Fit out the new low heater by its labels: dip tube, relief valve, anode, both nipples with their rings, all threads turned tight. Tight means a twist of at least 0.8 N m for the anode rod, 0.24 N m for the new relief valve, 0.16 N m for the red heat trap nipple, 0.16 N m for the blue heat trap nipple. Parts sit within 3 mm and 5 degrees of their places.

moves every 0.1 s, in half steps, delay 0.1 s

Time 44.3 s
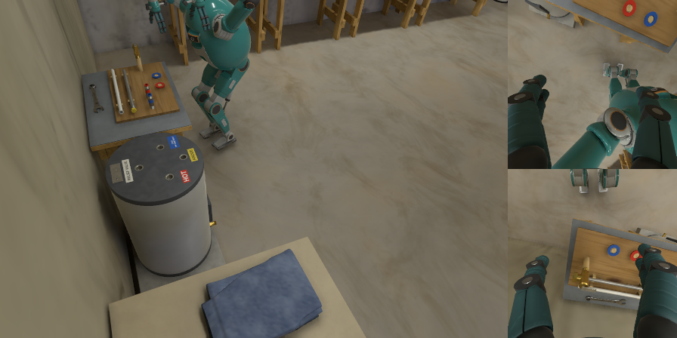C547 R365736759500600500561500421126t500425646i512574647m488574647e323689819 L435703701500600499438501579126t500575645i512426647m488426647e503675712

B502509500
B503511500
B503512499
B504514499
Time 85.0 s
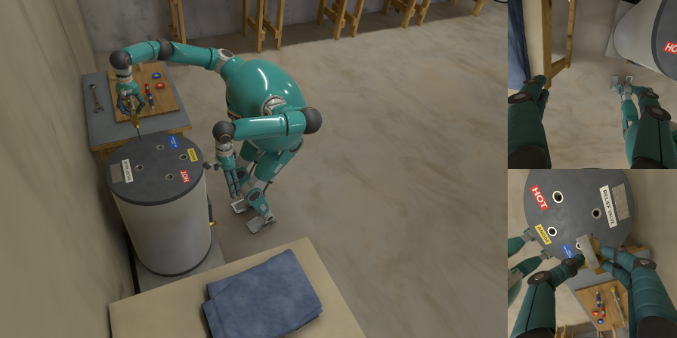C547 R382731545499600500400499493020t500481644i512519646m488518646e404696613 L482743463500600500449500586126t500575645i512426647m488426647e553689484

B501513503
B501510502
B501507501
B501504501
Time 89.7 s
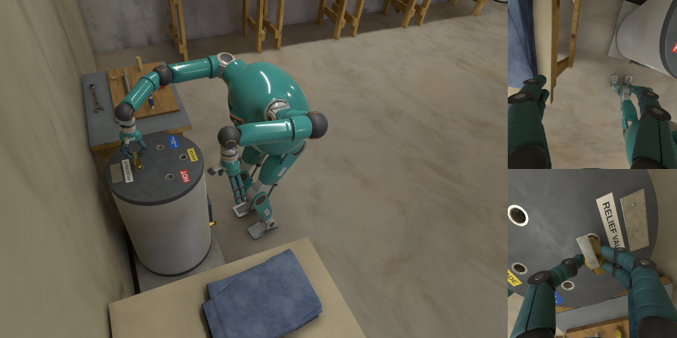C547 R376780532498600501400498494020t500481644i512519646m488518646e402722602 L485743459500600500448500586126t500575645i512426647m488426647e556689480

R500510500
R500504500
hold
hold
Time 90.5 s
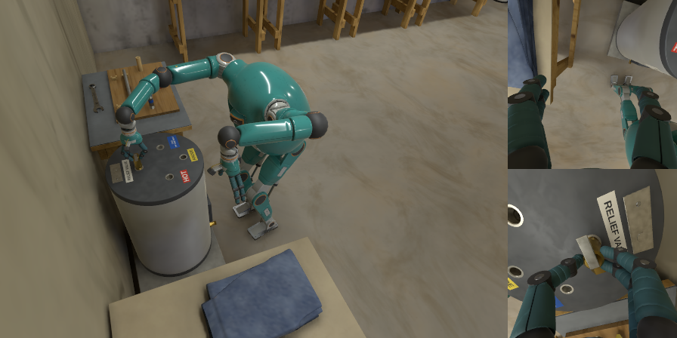C547 R376783532498600501400498494023t500479645i512519646m488519646e402723602 L485743459500600500448500586126t500575645i512426647m488426647e556689480

Rt500498500i500503500m500503500
Rt500497500i500504500m500504500
Rt500490500i500509500m500511500
Rt500490500i500509500
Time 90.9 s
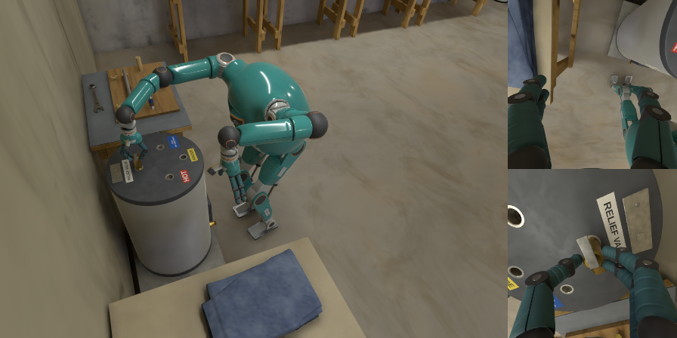C547 R376782532498600501400498494032t500475645i512524646m488524646e402723602 L485743459500600500448500586126t500575645i512426647m488426647e556689480

Rt500493500m500507500
hold
R500504500t500496500i500505500m500504500
R501516498t500488500i500513500m500512500
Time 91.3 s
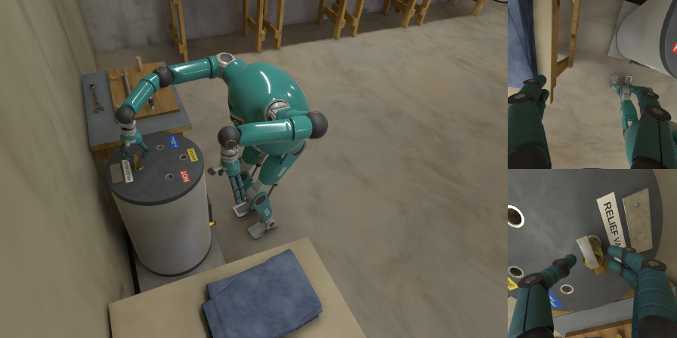C547 R376783532498600501400498494047t500467645i512531646m488531647e402723602 L485743459500600500448500586126t500575645i512426647m488426647e556689480

R500530496t500480500i500520500m500520500
R498534493t500479500i500521500m500521500
R500530496
R501518513t500493500e491500518
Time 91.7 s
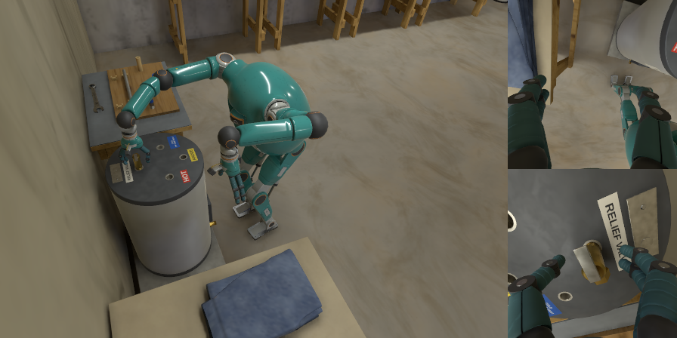C547 R376789531498600501400498494089t500446645i512552647m488552647e402727600 L485743459500600500448500586126t500575645i512426647m488426647e556689480

R506506535
R512500550
R522502554m500501500
R538500545
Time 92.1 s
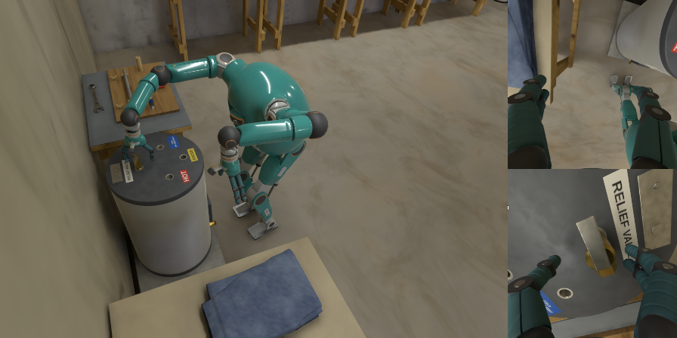C547 R380790542498600501400498494094t500444645i512555646m488555647e396725612 L485743459500600500448500586126t500575645i512426647m488426647e556689480

R554500532
R565500509
R569500484e506490485
R561498449i500495501
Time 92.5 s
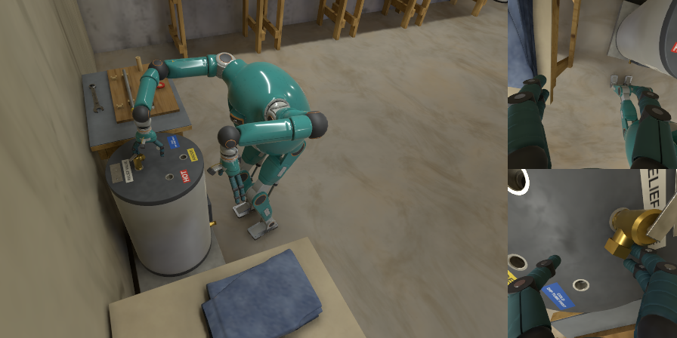C547 R391790543498600501400498495096t500444645i512559646m488555647e395723617 L485743459500600500448500586126t500575645i512426647m488426647e556689480

R544498423i500494501
R519500404
R491500410
R468500435
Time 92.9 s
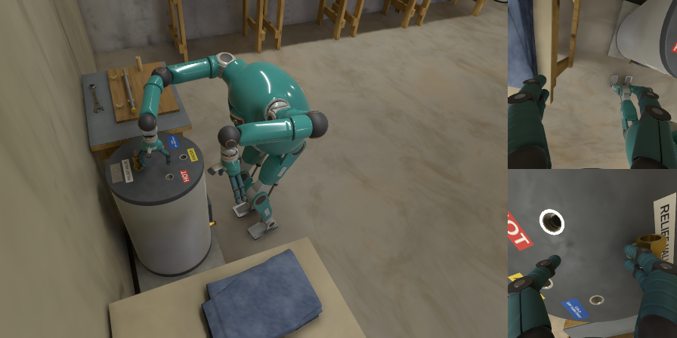C547 R396790525498600502400498495093t500444645i512552647m488555647e403725599 L485743458500600500448500586126t500575645i512426647m488426647e556689480

R451500466i500502500
R439500495i500503500
R439502523m500504499
R449502557e461490555
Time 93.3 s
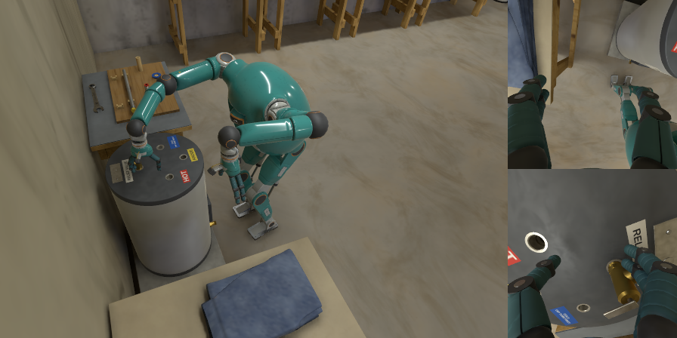C547 R383790525498600502400498494093t500444645i512555647m488552647e406727594 L485743458500600500448500586126t500575645i512426647m488426647e556689480

R469500583m500506499
R494500590
R521500582m500506499
R547500555m500501500
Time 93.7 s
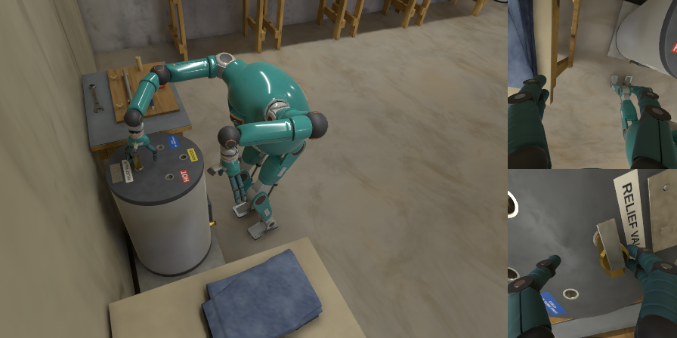C547 R384790543497600501400498494097t500444645i512557647m488559646e396724614 L485743459500600500448500586126t500575645i512426647m488426647e556689480

R560500528m500499501
R562500495i500497500m500497501
R558500467i500496500e513492467
R544500433i500495500
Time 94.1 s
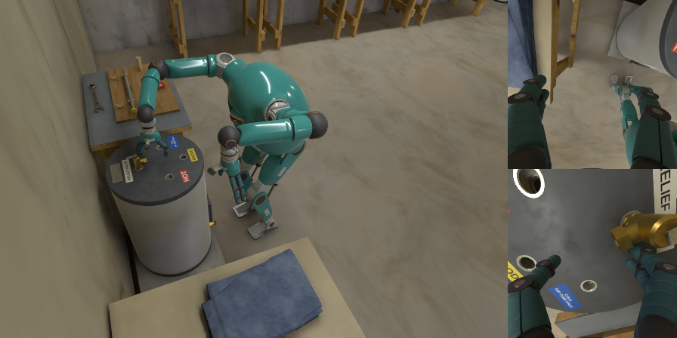C547 R396790540498600502400498495097t500444645i512560646m488556647e395723615 L485743459500600500448500586126t500575645i512426647m488426647e556689480

R522500412i500493500
R497500411
R472498424
R449500456i500501500
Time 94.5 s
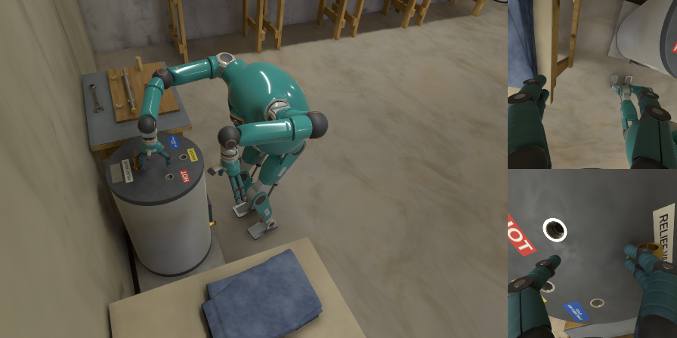C547 R395790523498600502400499494093t500444645i512553646m488554647e405726597 L485743459500600500448500586126t500575645i512426647m488426647e556689480

R438500484i500502500
R438502516499500502500
R445500541i500502500m500504499
R462500573m500505499e450486573
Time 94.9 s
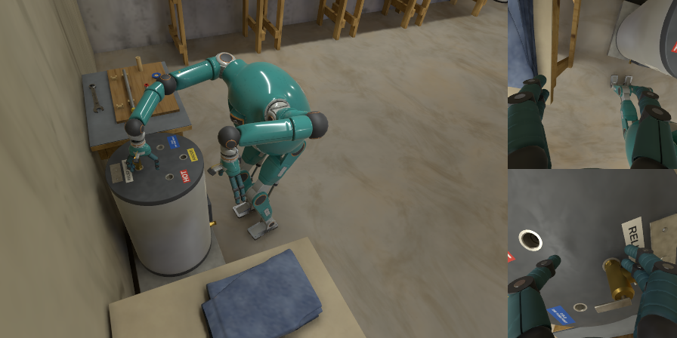C547 R382790527498600502400498494092t500444645i512555646m488551647e405727596 L485743458500600500448500586126t500575645i512426647m488426647e556689480

R485500593m500506499
R509500590m500507499
R536500566
R555500535
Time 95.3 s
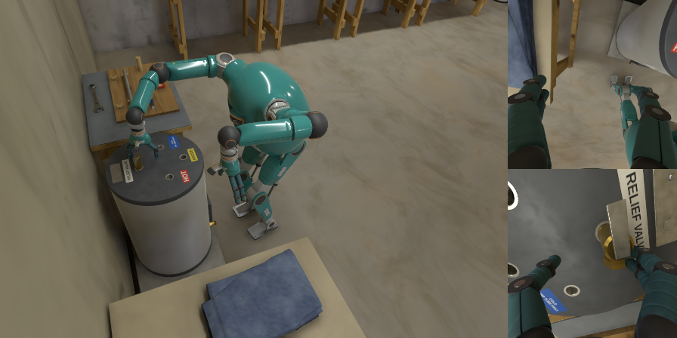C547 R386790544497600501400497494097t500444645i512558646m488558646e395724616 L485743459500600500448500586126t500575645i512426647m488426647e556689480

R565502509i500498501m500498500
R561502477i500496501e510492476
R550500449i500494501
R529500421i500493501
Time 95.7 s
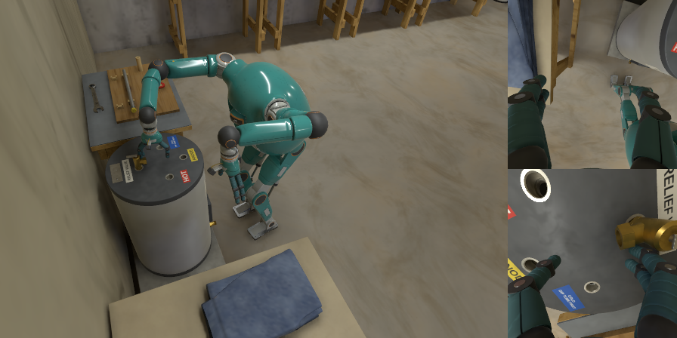C547 R397790537497600502400498495096t500444645i512558646m488557646e396723612 L485743459500600500448500586126t500575645i512426647m488426647e556689480

R507500406i500493501
R481500417
R464498434m500501500
R442500473i500500501
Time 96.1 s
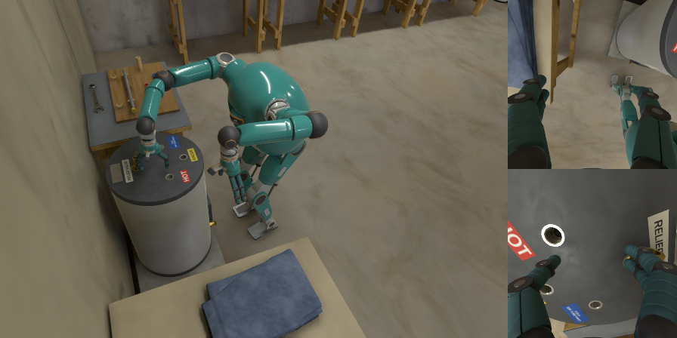C547 R392790521498600502400498495092t500444645i512553647m488553646e406726595 L485743458500600500448500586126t500575645i512426647m488426647e556689480

R435500502i500502500
R441502535m500503500
R452500561m500504500e459490561
R476500583m500504500e446482588
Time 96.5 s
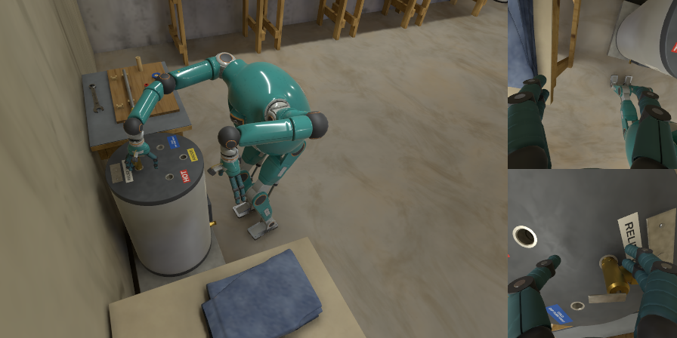C547 R382790528498600501400498494092t500444645i512555647m488552647e403726599 L485743458500600500448500586126t500575645i512426647m488426647e556689480

R500500592m500506500
R527502578m500504500
R549500550
R562502518m500499500
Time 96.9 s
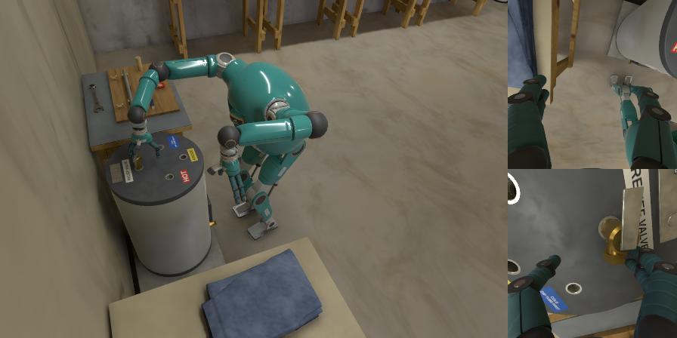C547 R386790544497600501400497494097t500444645i512558646m488558647e394723617 L485743459500600500448500586126t500575645i512426647m488426647e556689480

R565502489m500498500
R554500455i500495501
R539500429i500494501m500498500e530502426
R515500413i500494501e540504415
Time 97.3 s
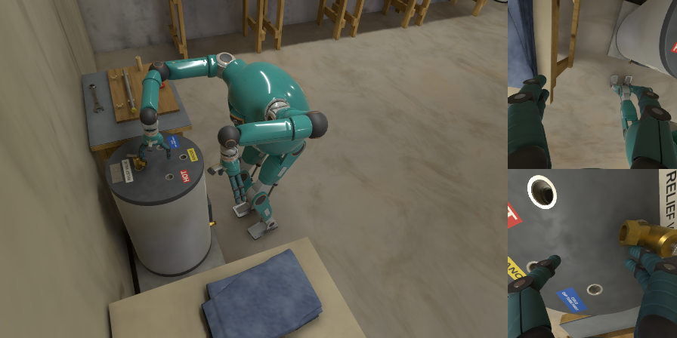C547 R398790534498600502400498495096t500444645i512557647m488556647e398723609 L485743459500600500448500586126t500575645i512426647m488426647e556689480

R490500412i500495500
R470500430
R447498460i500498500
R436498492i500502500
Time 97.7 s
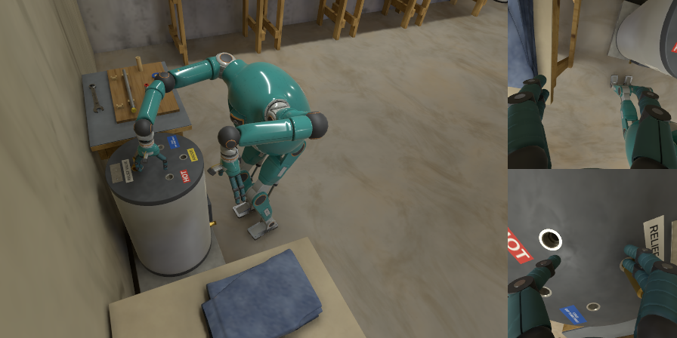C547 R390790521498600502400498494092t500444645i512553647m488552647e407726593 L485743459500600500448500586126t500575645i512426647m488426647e556689480

R437500518m500504499
R447502548
R464502568m500506499e454486568
R485500571e454484577
